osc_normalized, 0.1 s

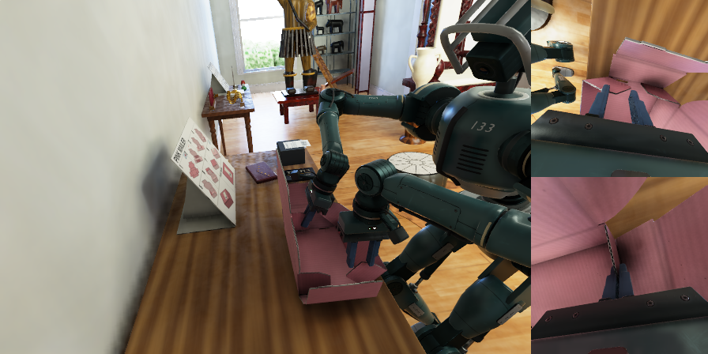R 511 -79 818, 40 -5 -91, -13 -99 0, 2. L 452 172 882, 8 -1 -100, 100 -6 8, 35. Base. Camera 702 646 1379, -10 -88 -47, -98 16 -8

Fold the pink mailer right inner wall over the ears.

[0.000, 0.000, 0.000, 0.000, 0.000, 0.000, 0.99, 0.057, -0.003, -0.018, 0.000, 0.000, 0.000, 0.36, 0.000, 0.000, 0.000]
